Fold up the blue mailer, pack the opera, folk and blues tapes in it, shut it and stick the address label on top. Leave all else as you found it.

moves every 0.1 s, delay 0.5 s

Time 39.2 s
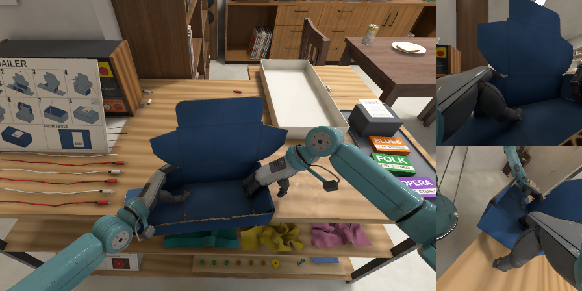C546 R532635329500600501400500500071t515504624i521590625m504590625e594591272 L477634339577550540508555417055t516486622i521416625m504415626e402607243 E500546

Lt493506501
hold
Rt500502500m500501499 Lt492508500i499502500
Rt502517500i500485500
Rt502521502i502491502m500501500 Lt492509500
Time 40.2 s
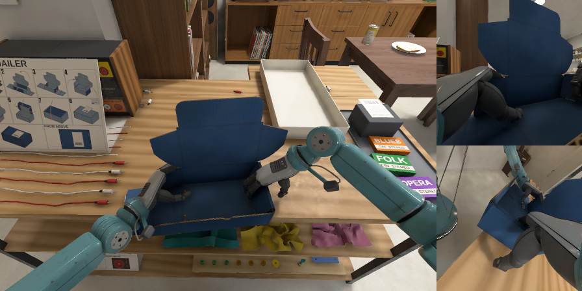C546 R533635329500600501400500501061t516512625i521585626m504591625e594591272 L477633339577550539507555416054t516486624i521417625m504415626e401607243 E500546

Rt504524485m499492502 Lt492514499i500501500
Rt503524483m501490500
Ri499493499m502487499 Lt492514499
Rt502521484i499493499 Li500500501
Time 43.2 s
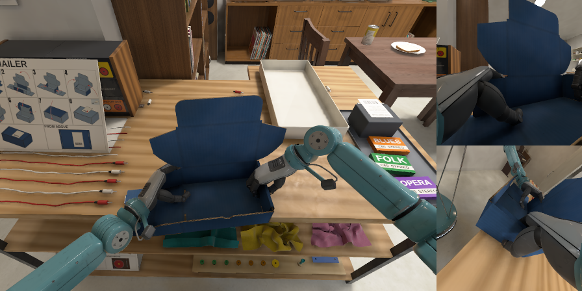C546 R532636331499600501400499500004t519546620i521564624m504566627e593592274 L476634339577550540508555417057t516487621i521415625m504415626e402607244 E500546

R502497501503501498500t500500499i500502500m500502500 Lt494510500i500503500
R501490501509502497500t500499499i500502500m500502500
R501488501512502496500t500499500i500502500m500502500
R502493501513502496500t501497500i500503500m500503499 Lt493510499
R502498502513502496500t499484503i500511501m500507499
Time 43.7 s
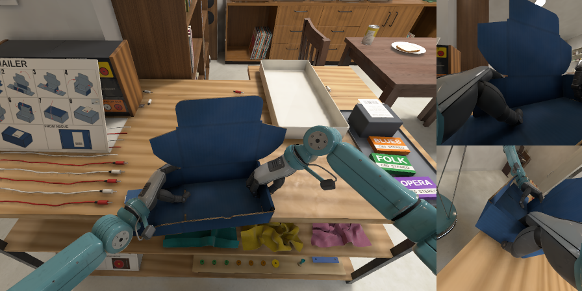C546 R532636330499600501400499500005t518544621i521563624m503565626e593592273 L477633339577550540508555417057t516488621i521416626m504415626e402607243 E500546

R503500501513502496500t498477503i500519501m501512498
R503500501514501496500t497473503i500525500m501517498
R503500501513501496500t498475501i500520500m501518497 Lt493511500
R502500502513501496500i500509500m501516497 Li500502500
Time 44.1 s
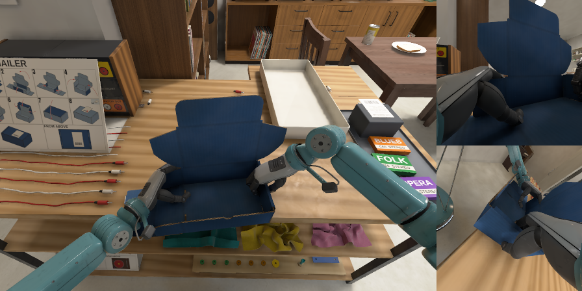C546 R532632331504599514400504503011t518542621i521567624m503569627e597591270 L477633339577550540508555417057t516489621i521416625m504415626e402607243 E500546

R502501501513502496500t499490500i499500500m500511498 Lt492511499
R502501501513502496500i500496500m500505500 Lt492512499i499501500
R503500502513502496500m499495502
R503500502513502496500i500496500m499491502 Lt492512499
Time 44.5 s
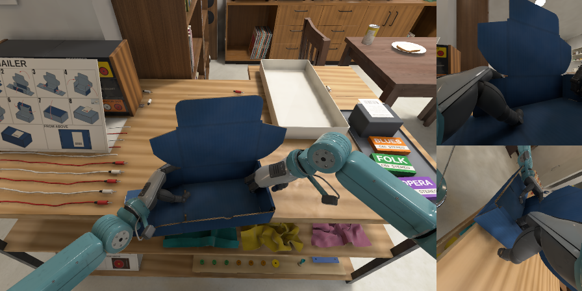C546 R534632332511594533401510506054t516518624i521589625m504585625e600592265 L477633339577550540508555417058t516489621i521416625m504415626e402607243 E500546

R502501502514501496500
R502501502514501496500i499497501m500496501
R503501502513502496500i499497501m500497501 Li501500500
R503501502513502496500
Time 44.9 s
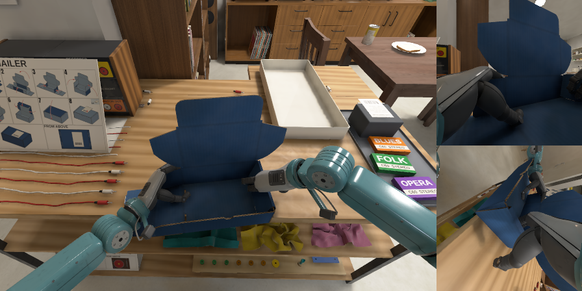C546 R535631333518585550402514511077t515505624i521593625m505599623e602594260 L477633339577550540508555417058t516489621i521417625m504415626e402607243 E500546

R503500502513502496500m500497500
R503502502510501497500m500497500
R504505502m500496500
R505509502i500499500
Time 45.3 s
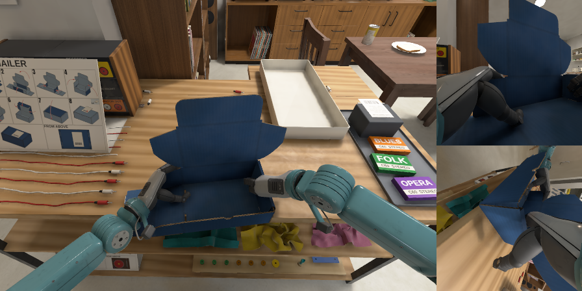C546 R536631334524571566403517516072t515504624i521591625m504591625e602597255 L477633339577550540508555417058t516489621i520416625m504415626e402607243 E500546

R505513501m499496500
R505517501500501499500
R506522502i500501500
R507522502i500501500m500497500
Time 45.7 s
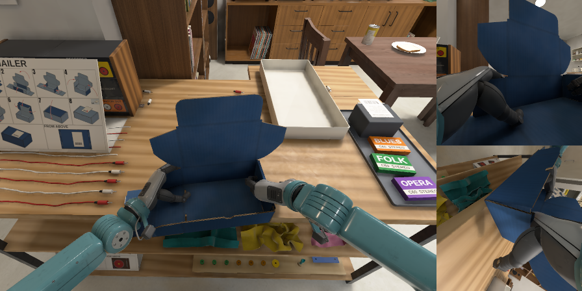C546 R537631335528559576404519521071t515504624i521590626m505591625e602600250 L477633339577550540508555417058t516489621i521416625m504415626e402607243 E500546

Ri500499500
R506509502 Lt490511499
R506497502m501499500e502502493
R504492502
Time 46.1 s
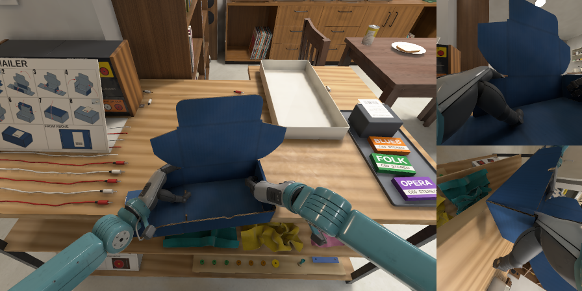C546 R537632335528560575404518521070t515504624i521590626m504589625e601601250 L477634339577549540508555417059t517489621i521416625m504415626e402607243 E500546

Lt489510498
R502498502 Li499501500
Lt488510498
Lt488511499
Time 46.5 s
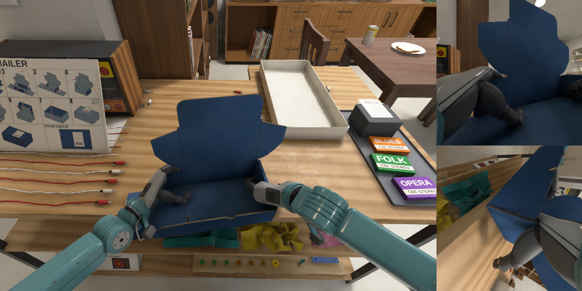C546 R537633335529562573404519521070t515504624i521589626m503588625e601600251 L477634339577550540508554417059t517490621i522416625m504415626e402607243 E500546

R503501502m499496500 Lt487511499
R505503502
R507507502
R507511502m499495500
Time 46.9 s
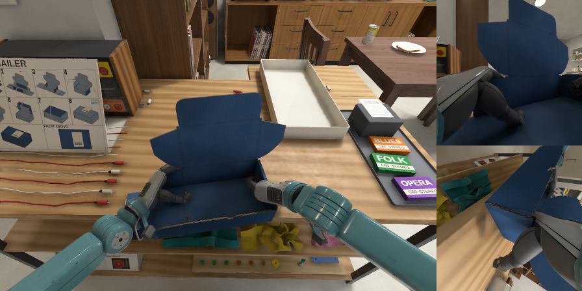C546 R537631335529559575404519521071t515504625i521590626m505590625e601601250 L477633339577550539508554416060t518491621i521416625m504415626e402607243 E500546

R507516502 Lt487510498
R507521502i500498500
R508522502m500495500 Lt486510498
R509521503
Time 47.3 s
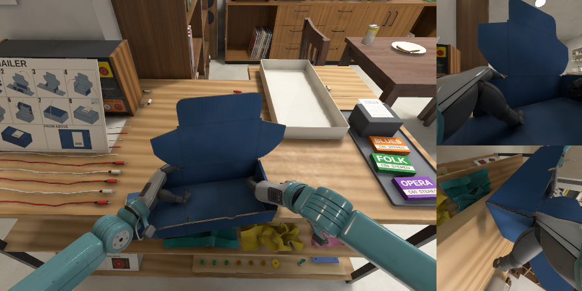C546 R538631335528559576404519521071t515504625i521590626m505591626e601601249 L477633339577550540508554416060t517491621i521416625m504415626e402607243 E500546

R508511503i500501500
R506498503i500501500m501497499 Li501500501
R505493504
R504494503 Lt485510498i501500500
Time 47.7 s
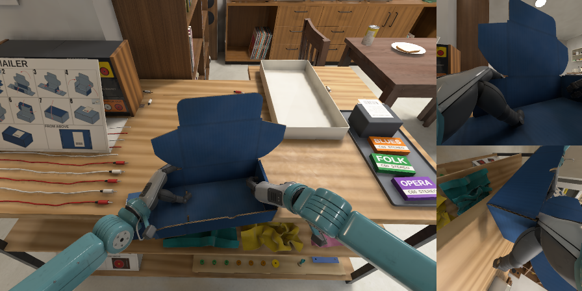C546 R537633336528560575404518522070t515504624i521589626m503589625e601601250 L477633339577549540508554416060t517491621i521416625m504415626e403608244 E500546

hold
Ri500498500
Ri500499500m499495500
R501499502497499501500t500506500i500499500m499499500
